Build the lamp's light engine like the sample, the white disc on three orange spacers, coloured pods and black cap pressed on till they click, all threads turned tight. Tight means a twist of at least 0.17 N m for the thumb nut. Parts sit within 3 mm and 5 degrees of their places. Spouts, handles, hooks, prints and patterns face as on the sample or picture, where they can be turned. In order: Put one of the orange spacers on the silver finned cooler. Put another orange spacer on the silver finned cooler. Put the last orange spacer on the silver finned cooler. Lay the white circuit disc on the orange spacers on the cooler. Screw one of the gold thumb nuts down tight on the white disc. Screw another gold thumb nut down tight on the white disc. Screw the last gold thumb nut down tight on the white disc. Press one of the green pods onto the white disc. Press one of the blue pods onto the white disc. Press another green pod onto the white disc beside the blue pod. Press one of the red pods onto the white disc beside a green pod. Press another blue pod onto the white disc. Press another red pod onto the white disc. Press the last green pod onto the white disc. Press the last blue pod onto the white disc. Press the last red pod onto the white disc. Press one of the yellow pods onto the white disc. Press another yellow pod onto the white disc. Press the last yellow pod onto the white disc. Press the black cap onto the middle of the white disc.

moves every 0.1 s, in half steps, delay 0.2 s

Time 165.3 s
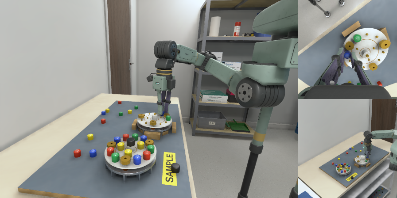C516 R517558408500600500435500424021e579510473

hold
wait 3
R498484501
R491468504
R467464515500496500500
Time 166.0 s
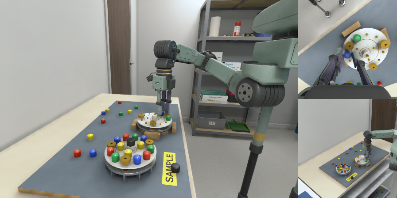C516 R517558408500600500435500424028e579509473

R438470528500492500500
R415484535500488500500
R402496541500486500500
R399508543500486500500e448502481
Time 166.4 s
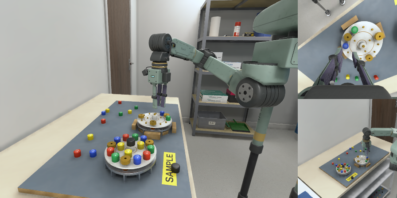C516 R507551412500600500438500421028e573507470

R399516544501486502500e453490477
R399524544501486502500e450498476
R401528544501488502500
R414536538501490502500
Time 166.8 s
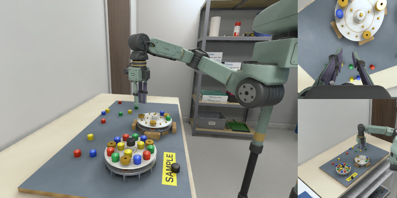C516 R486553421501600500447500415028e561507465

R432538530502490504500
R456536519
R481530506
R495522502
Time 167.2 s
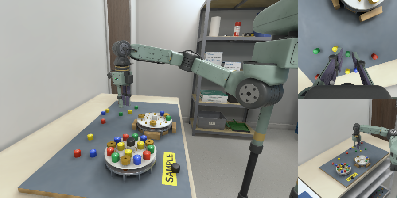C516 R469560429501600499453500412028e552512461

R498512501
R500506500
hold
hold
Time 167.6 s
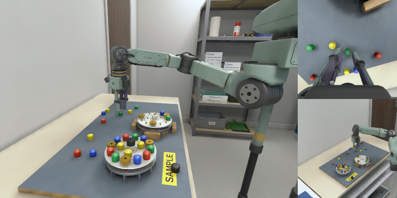C516 R468564429500600500453500411028e552513462

hold
R500512500
R500522500
R500524500
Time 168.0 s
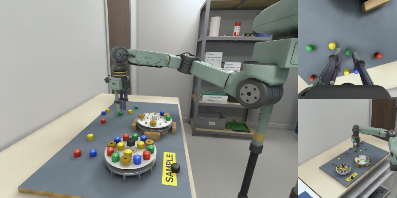C516 R468565429499600500453500412028e552514462

R500518500
hold
hold
hold
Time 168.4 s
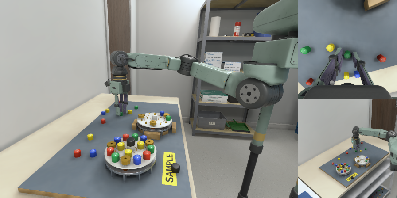C516 R468569429500600500453500411028e552516462

R500500500500500500472
hold
hold
hold
hold
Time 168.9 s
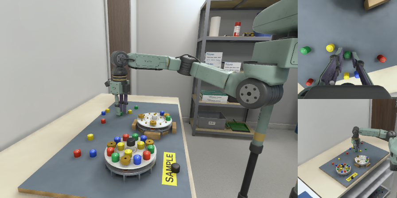C516 R468569429500600500453500411018e552516462

hold
hold
hold
hold
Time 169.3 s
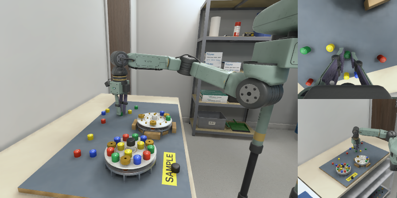C516 R468569429500600500453500411017e552516462

hold
R515492494500496500500
R533484485500494500500
R559472474500492500500
R579466465499490498500
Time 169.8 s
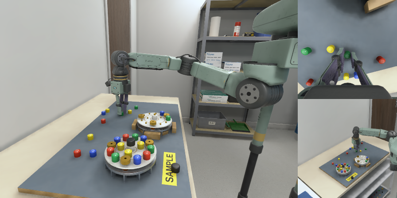C516 R470568428499600500455500411017e553515463

R589462463499488498500
R594460461499486498500
R595462458499486498500e549486518
R593464459498486496500
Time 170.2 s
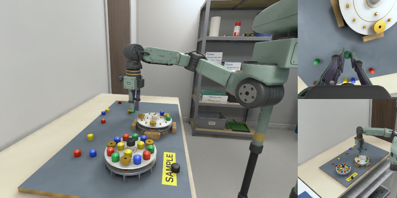C516 R489559420499600500463500407017e566510468

R583472465498488496500
R572478470499490498500
R548494479499494498500
R523508488
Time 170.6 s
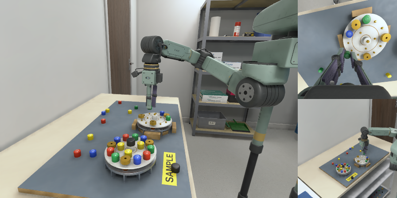C516 R506553413499600500471500404017e573508470

R509514496499498498500
R502510499
R500504500
hold
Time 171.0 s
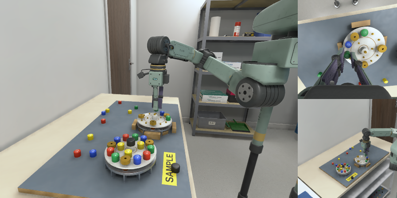C516 R510555411500600500473500404017e576508471

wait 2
R500508500
R500514500
R500516500
R500514500
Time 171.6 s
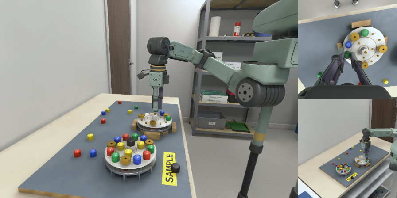C516 R510555411500600500473500404017e576508472

R500516500
R500516500
R500520500
R500526500
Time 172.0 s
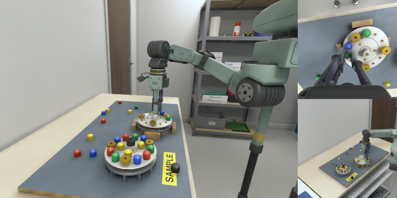C516 R510558411499600500473500404017e576509472

R500528500
hold
hold
R500520500
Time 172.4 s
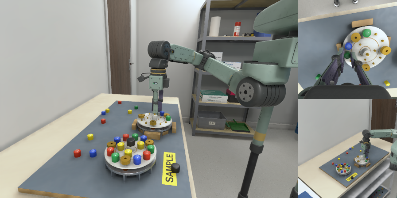C516 R510558411499600500473500404017e576510472

R500512500
R500504500
R500500500
R500498500
hold
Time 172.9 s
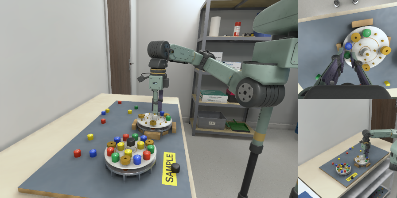C516 R510558411499600500473500404017e576509472

hold
R500498500499500498511
hold
hold
hold
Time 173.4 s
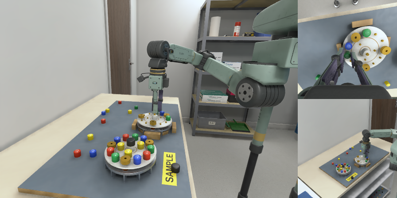C516 R510558411500600499473500404024e576509472

hold
hold
R498486501
R491470500
R468462497500496500500
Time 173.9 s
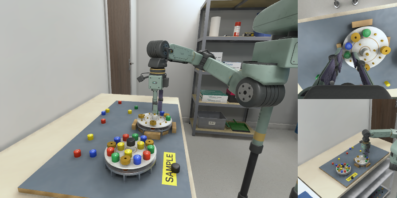C516 R510557411500600499473500404028e576509472

R441464495500492500500
R415474496500490500500
R402486495500488500500e421500465
R396498493503486501500e418508462
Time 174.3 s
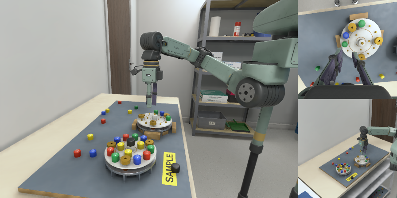C516 R499550410500600499478499402028e567505467

R395506494501486502500
R395512494501488502500
R397518495501488502500
R399526494501486502500
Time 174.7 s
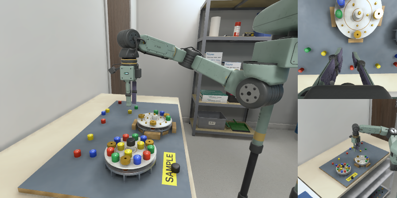C516 R477550409501600499487500401028e550507458

R404534495501488502500
R421542495501490502500
R445546498502492504500
R469540499
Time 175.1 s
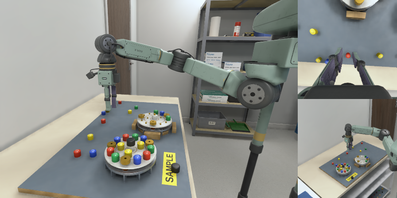C516 R457557408502600500496500400028e536511447

R488530499
R498518501
R501512502
R501506502
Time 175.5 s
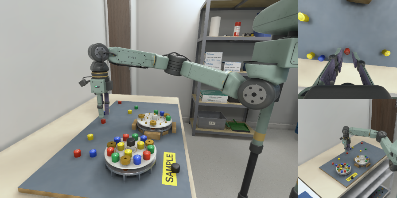C516 R453563407500600500498500400028e534514446

hold
hold
R500512500
R500524500
R500526500
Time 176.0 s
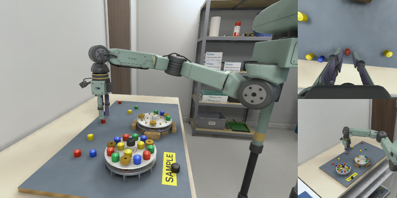C516 R453564408500600500498500400028e534515446

R499516498
R500508500
hold
hold
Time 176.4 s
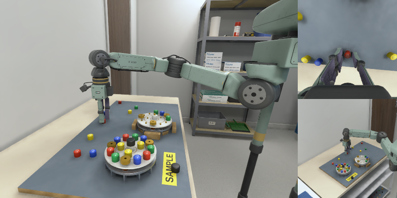C516 R453568407500600500498500400028e534517447

hold
R500500500500500500472
hold
hold
hold
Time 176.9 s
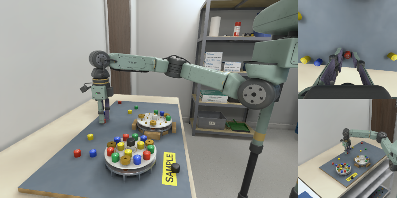C516 R453569408500600500498500400022e534517447

hold
hold
hold
hold
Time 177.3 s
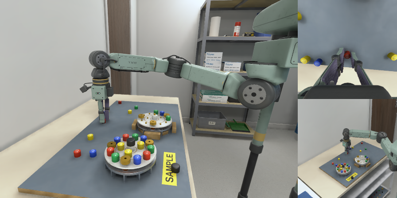C516 R453569408500600500498500400017e534517447

hold
hold
R511490500500498500500
R527480501500496500500
R552470503500492500500
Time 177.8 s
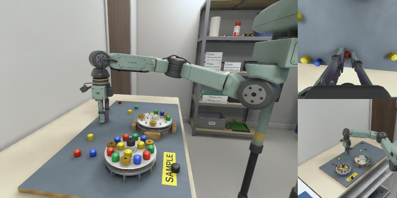C516 R454568408500600500499500400017e534516447

R574466504499488498500
R589466504499486498500
R596466504499486498500
R594468504499486498500
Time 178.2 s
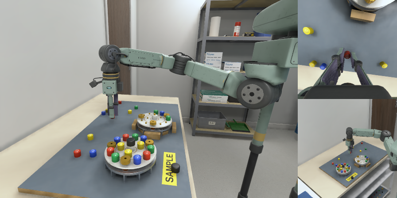C516 R468561408499600500507500400017e544512456

R596470505499486498500e563494540
R596474505499486498500
R596476505498486496500
R580482504498488496500e556488523
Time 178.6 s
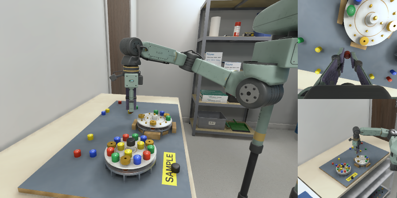C516 R489555409499600500517501401017e559510465

R563492503499490498500e554470513
R538504501499494498500e538474507
R520512500
R506512499
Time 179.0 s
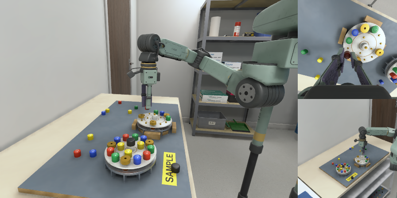C516 R503553410500600500524500403017e570506469

R500510500
hold
R500502500
hold
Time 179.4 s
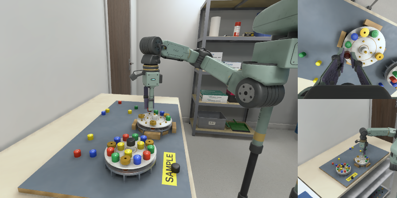C516 R503555410500600500524500403017e570507469

hold
R500506500
R500514500
R500516500
R500514500
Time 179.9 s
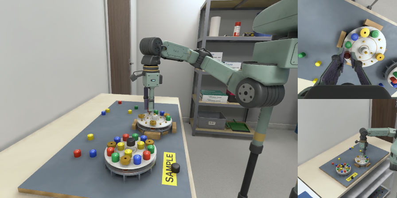C516 R503556410500600500524500403017e571507469

R500514500
R500516500
R500522500
R500526500
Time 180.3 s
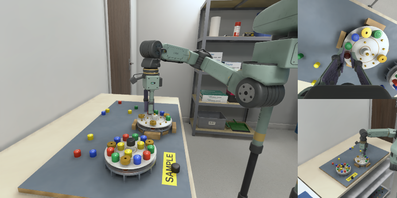C516 R503558410500600500524500403017e571508470

R500528500
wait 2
R500520500
R500512500
R500506500
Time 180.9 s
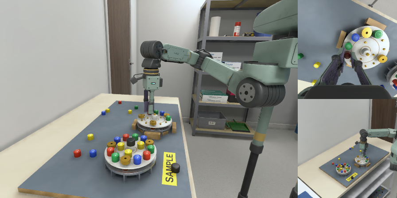C516 R503558410499600500524500403017e571508470

R500500500
R500498500
hold
hold
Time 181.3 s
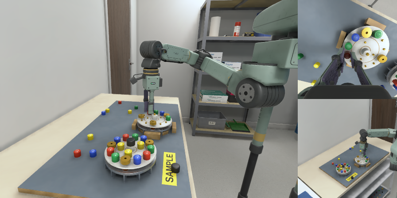C516 R503558410500600500524500403017e571508470

R500498500500500500511
hold
hold
hold
hold
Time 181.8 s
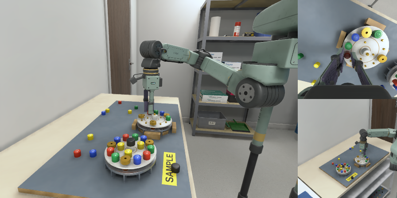C516 R503558410500600500524500403027e571508470

hold
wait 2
R498484501500498500500
R495466502500496500500
R475456509500488500500
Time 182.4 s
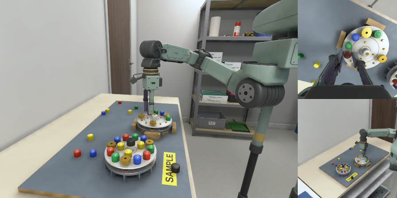C516 R503557410500600500524500403028e571508469

R451456517500478500500
R424472527500468500500
R406488535502460499500
R402506537502456499500
